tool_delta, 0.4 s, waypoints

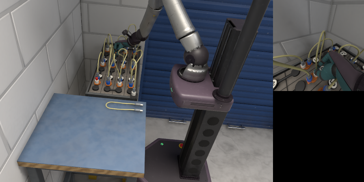R -81 720 1288, -43 85 -30, -56 0 83, 0, tips 16 37 124, 16 54 126, 6 45 62, -10 43 56, -22 41 51. Base. Camera 792, 5 61 79, 100 -9 0

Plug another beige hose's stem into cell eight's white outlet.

R503500486506490495512t499490500i499513499m500499509r500498508l500498507 B500500500
